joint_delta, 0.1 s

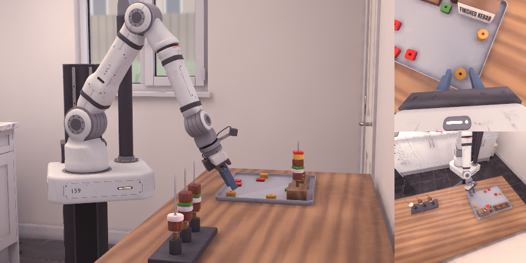R joints -54 28 129 94 17 55, 293 436 46, 0 49 -87, 100 0 -1, 42. Torso joints 510. Base. Camera 1973 -102 432, -96 25 -12, 25 97 0

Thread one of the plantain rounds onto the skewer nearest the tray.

R500525500584504413497 B500500500
